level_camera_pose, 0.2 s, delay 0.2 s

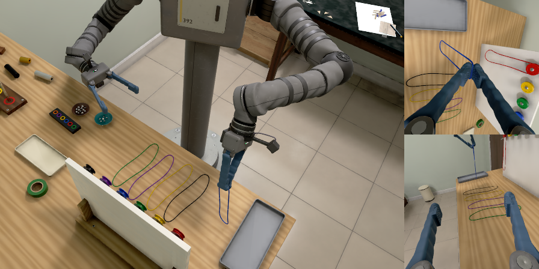R -219 922 837, 72 14 -68, -69 1 -73, 124. L 127 844 468, -18 84 -51, -57 -51 -65, 0. Camera 1093, 6 80 60, 100 -8 0
R445731459572514432431501427124 L532711367482584449443449435000

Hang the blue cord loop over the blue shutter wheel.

L506703364481582446443446438000
